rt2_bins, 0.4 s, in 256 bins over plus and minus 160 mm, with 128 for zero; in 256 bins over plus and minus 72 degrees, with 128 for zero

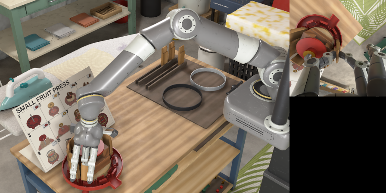R 431 603 195, 8 9 -99, -61 80 2, 2, tips 0 -15 175, 30 96 176, 0 11 177, -30 101 174. Base. Camera -435 1197 1266, 55 -57 -61, -72 -69 0

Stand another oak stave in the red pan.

0 130 127 127 128 128 128 255 128 128 128 128 128 128 128 128 128 128 128 128 128 128 128
